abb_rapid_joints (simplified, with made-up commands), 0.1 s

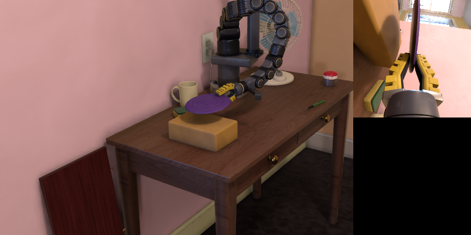R joints -36 22 -30 29 -60 20 -89, 403 127 137, 87 -48 -10, 9 -6 99, 4. Camera 2009 788 757, -82 -43 -37, -45 89 -5
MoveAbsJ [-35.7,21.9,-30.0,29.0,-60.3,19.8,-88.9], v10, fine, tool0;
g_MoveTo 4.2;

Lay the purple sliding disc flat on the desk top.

MoveAbsJ [-38.0,21.1,-29.6,29.7,-59.4,19.2,-89.8], v150, fine, tool0;
g_MoveTo 0.0;
